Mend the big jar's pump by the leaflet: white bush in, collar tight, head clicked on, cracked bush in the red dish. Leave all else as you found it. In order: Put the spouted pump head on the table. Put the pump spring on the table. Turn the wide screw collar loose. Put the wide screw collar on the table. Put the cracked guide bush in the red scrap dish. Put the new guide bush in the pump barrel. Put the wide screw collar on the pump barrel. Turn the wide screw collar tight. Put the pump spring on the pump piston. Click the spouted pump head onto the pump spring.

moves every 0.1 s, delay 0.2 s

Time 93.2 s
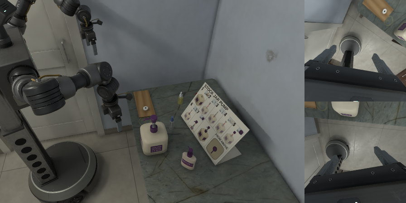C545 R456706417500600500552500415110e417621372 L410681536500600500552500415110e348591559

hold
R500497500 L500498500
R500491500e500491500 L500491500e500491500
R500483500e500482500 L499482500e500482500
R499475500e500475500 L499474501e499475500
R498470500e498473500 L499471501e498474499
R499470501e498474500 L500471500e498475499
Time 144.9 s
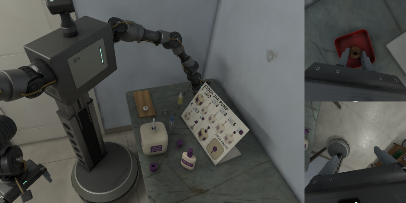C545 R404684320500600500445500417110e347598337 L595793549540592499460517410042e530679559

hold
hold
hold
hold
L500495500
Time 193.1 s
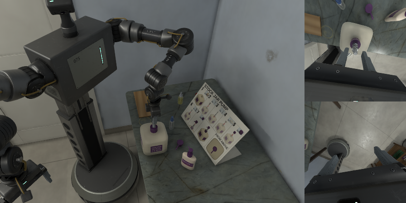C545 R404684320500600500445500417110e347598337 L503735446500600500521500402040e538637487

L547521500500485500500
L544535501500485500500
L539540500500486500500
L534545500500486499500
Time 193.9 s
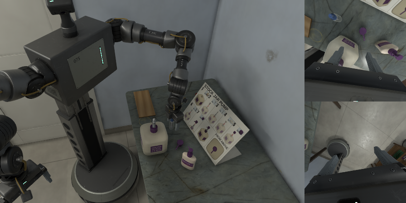C545 R404684320500600500445500417110e347598337 L531750446499600501553501415068e542648497

L519553500499486499500
L515547500500488499500
L512540500500490499500
L507528499499493499500
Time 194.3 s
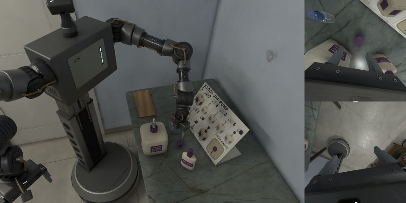C545 R405684320500600500445500417110e347598337 L540770446499600501568501427068e539663494

L504519500499495500500
L502510500
L501506500500498500500
hold
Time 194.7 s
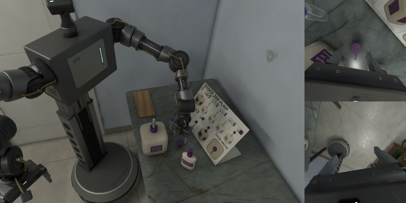C545 R404684320500600500445500417110e347598337 L544782446500600500576500435068e535672492

hold
hold
L500508500
L500518499
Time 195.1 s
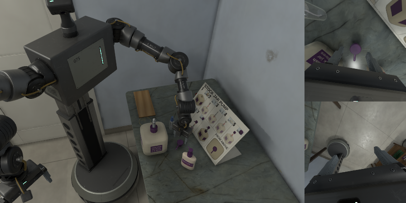C545 R404684320500600500445500417110e347598337 L544783446500600500577500436068e535673491

L500526499500501499500
L500525499
L500519499
L500511500500500500460
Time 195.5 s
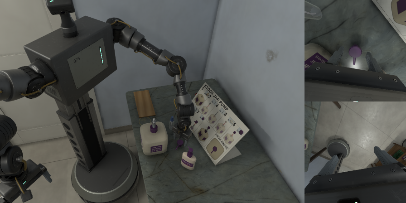C545 R404684320500600500445500417110e347598337 L544790446500600500577500436068e532677489

L500505500
hold
L500501500
hold
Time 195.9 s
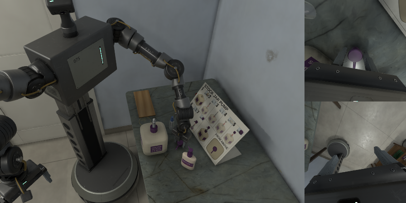C545 R404684320500600500445500417110e347598337 L544794446500600501577500436042e529682487

hold
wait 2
L500495500
L500487500
L500475500499503500500
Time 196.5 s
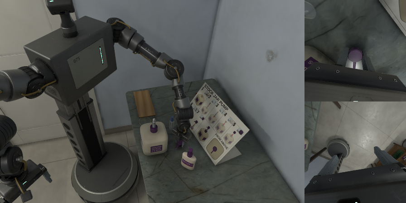C545 R404684320500600500445500417110e347598337 L544794446500600500577500436038e529682487

L499466500500507500500
L499455500500511500500
L498448500500513501500
L497444501500514501500
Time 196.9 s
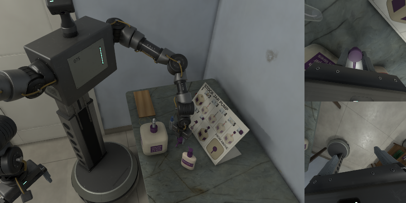C545 R404684320500600500445500417110e347598337 L544784446501600500573499431038e534675490

L495444501501514501500
L493444500501514500500
L491445500501514500500
Re500501500 L488445500501514501500e505455506
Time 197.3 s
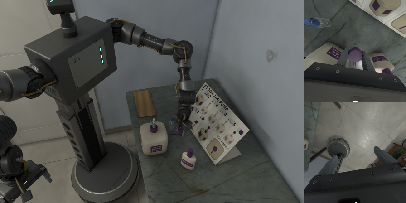C545 R404684320500600500445500417110e347598337 L543763446501600500559499419038e540659495

L485446501501514501500
L480447501501514501500
L474451500500514500500
L465458501500515501500
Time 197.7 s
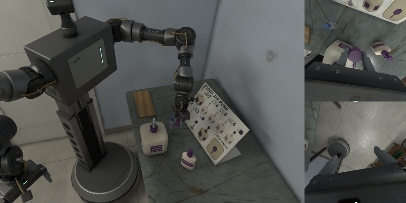C545 R404684320500600500445500417110e347598337 L538742446501600500543500410038e542643497

L457467501501515501500
L450481501501514501500
L447493501501514500500
L451503501500512500500
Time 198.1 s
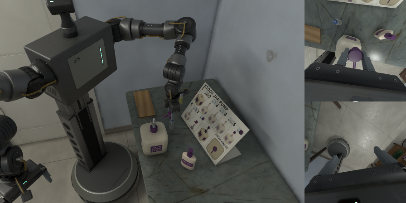C545 R404684320500600500445500417110e347598337 L524727446501600500525500403038e541630498

L460505500500510501500
L471505500500507501500
L481503501500505501500
L489502501500503500500
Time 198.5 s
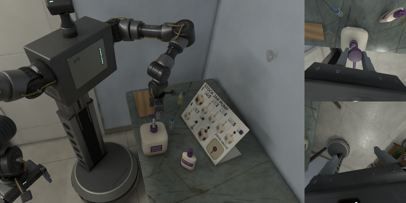C545 R404684320500600500445500417110e347598337 L507727446500600500510500400038e539630490

Le498497496
L498500500
hold
hold
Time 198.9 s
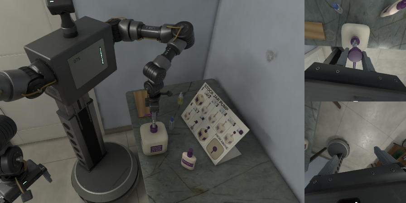C545 R404684320500600500445500417110e347598337 L503728446501600500506500400038e538631487

hold
L501506500
L501511500
L500514501
L500512501
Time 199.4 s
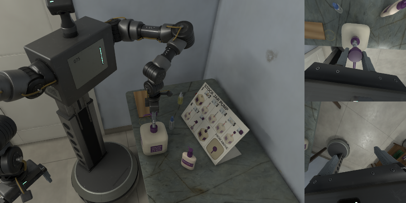C545 R404684320500600500445500417110e347598337 L503728446500600500506500400038e537630487

L500513500
L500514500
L500513501
L500511500
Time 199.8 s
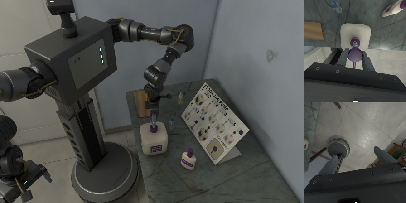C545 R404684320500600500445500417110e347598337 L503734446500600500506500400038e538635486

L500508500
L500508500
L500504500
L500501501
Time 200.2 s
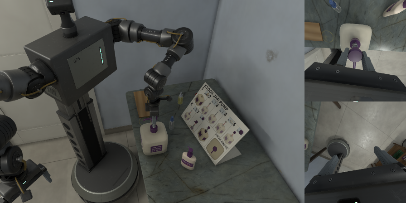C545 R404684320500600500445500417110e347598337 L503737446501600500506500400038e538637485

L500498500
L500496500
hold
L499497501
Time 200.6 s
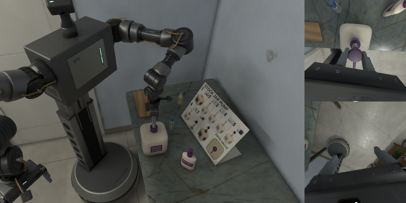C545 R404684320500600500445500417110e347599337 L503737446501600500506500400038e538637486

hold
hold
L500499500500500501500
hold
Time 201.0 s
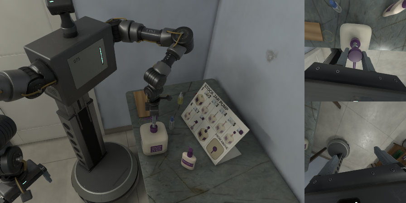C545 R404684320500600500445500417110e347598337 L503736446501600500506500400038e538637486

hold
L500502500
L500504500500500500532
hold
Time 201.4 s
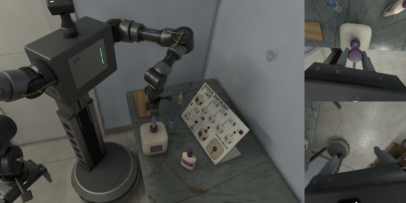C545 R405684320500600500445500417110e347598337 L503736446500600500506500400038e538637486

hold
hold
hold
hold
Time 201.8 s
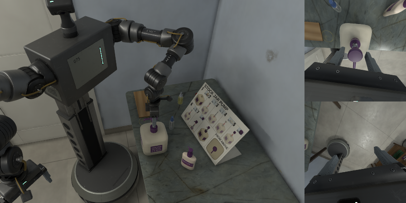C545 R404684320500600500445500417110e347598337 L503737446500600500506500400069e538638486

L499498500
L500490500
L500480500
L500466500
L498456501500500500520
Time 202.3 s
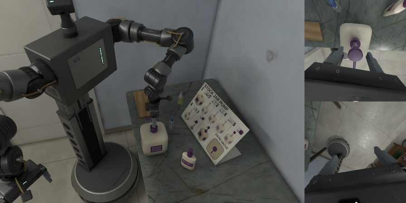C545 R404684320500600500445500417110e347598337 L503736446500600500506500400070e538637486

L488453504e494460503
L477457508e491461499
L465466511
L461475512
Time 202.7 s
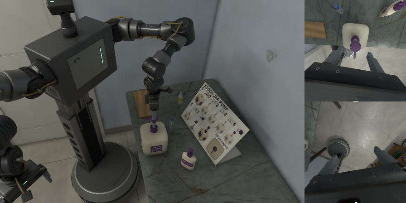C545 R404684320500600500445500417110e347598337 L502721447500600499506499400081e537625488

L464484511
L473491509
L485496505
hold
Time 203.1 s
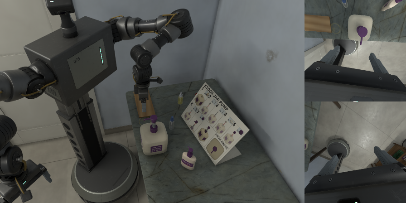C545 R404684320500600500445500417110e347598337 L488710451501600500506499400090e532614484

hold
hold
hold
hold
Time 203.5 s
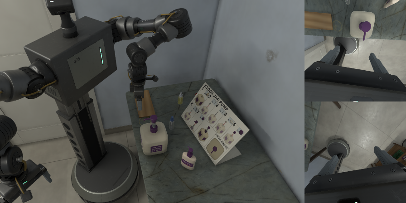C545 R404684320500600500445500417110e347598337 L484709452500600500506500400090e531613482

hold
L500500501
hold
hold
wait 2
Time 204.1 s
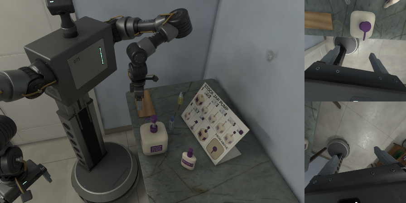C545 R404684320500600500445500417110e347598337 L484709452500600500506500400090e531613482

hold
hold
hold
hold
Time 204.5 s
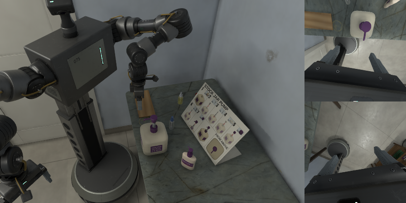C545 R404684320500600500445500417110e347598337 L484709452500600500506500400090e531613482

hold
hold
hold
hold
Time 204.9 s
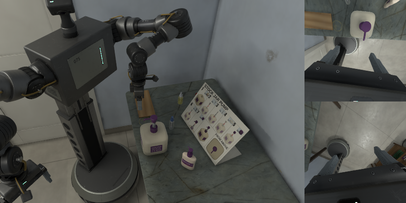C545 R404684320500600500445500417110e347598337 L484709452500600500506500400090e531613482

done
